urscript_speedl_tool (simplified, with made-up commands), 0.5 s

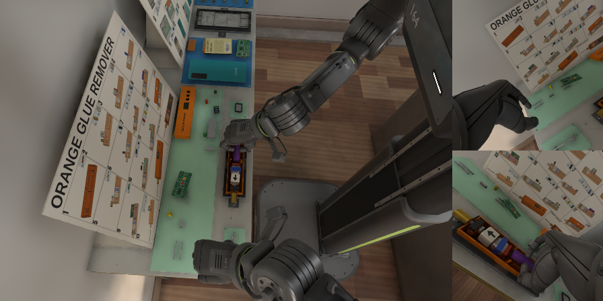R 41 663 335, 0 100 4, -99 0 12, 4, tips 14 26 91, 16 49 92, 5 37 53, -9 36 47, -18 35 43. L -9 559 78, 1 98 21, 100 1 -6, 9, tips 12 -24 105, 13 -55 105, 6 -36 62, -8 -34 55, -18 -32 50. Base. Camera 687, 2 89 45, 100 -2 0

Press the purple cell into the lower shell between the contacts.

right: speedl(in_tool([0.000, 0.001, 0.015, 0.01, 0.05, 0.00]), a=5)
right: rq_move(255)
right: set_thumb([0.000, 0.000, 0.000])
right: set_index([0.000, 0.000, 0.000])
right: set_middle([0.000, 0.000, 0.000])
right: set_ring([0.000, 0.000, 0.000])
right: set_little([0.000, 0.000, 0.000])
left: speedl(in_tool([0.000, 0.000, 0.000, 0.00, 0.00, 0.00]), a=5)
left: rq_move(225)
left: set_thumb([0.000, 0.000, 0.000])
left: set_index([0.000, 0.000, 0.000])
left: set_middle([0.000, 0.000, 0.000])
left: set_ring([0.000, 0.000, 0.000])
left: set_little([0.000, 0.000, 0.000])
set_base([0.000, 0.000, 0.000])
